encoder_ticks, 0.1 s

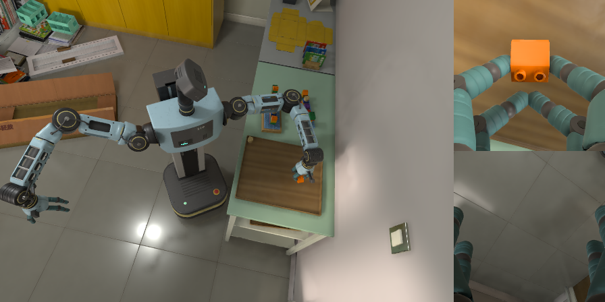R joints 32 131 -58 84 -54 79 50, 218 -673 226, 0 0 -100, 0 100 0, 112, tips 19 -66 131, 19 66 131, -19 66 131, -19 -66 131. L joints 67 86 -69 100 -92 88 -86, 420 460 112, 0 0 -100, -18 -98 0, 26, tips 19 22 131, 19 -21 131, -19 -7 127, -19 5 127. Torso joints 640. Base. Camera 762 -157 1358, -43 22 -88, 38 92 5
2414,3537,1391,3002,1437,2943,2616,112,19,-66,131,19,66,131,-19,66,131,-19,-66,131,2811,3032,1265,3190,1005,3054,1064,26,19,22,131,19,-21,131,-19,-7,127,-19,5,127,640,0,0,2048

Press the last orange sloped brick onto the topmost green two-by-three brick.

2415,3537,1389,3001,1437,2943,2614,112,19,-66,131,19,66,131,-19,66,131,-19,-66,131,2811,3035,1266,3193,1006,3053,1064,11,19,11,127,19,-4,125,-19,-3,125,-19,1,125,640,-33,20,2108
